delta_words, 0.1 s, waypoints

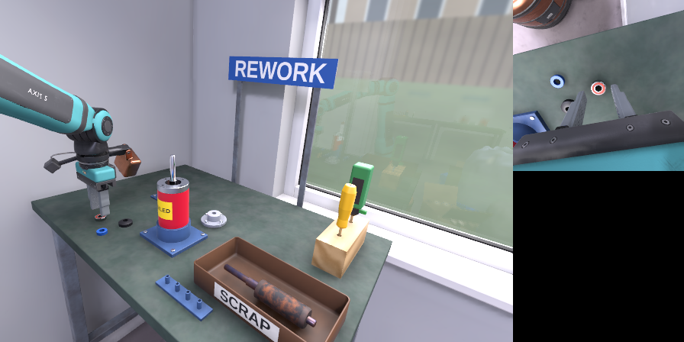R -393 353 628, 0 100 0, -81 0 58, 44. Camera 1168, 3 32 95, 100 -9 0

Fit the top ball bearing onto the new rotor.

R down 19 tipnear 1
